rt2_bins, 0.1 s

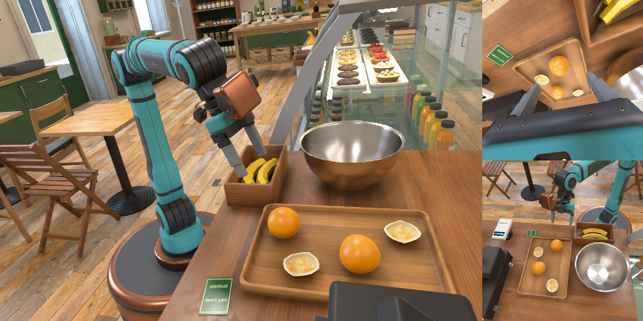R 528 -360 1078, 37 -9 -92, 19 98 -2, 90. Camera 716 -955 1394, -30 84 -45, 95 27 -14

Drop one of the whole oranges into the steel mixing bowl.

0 132 125 116 128 120 124 46
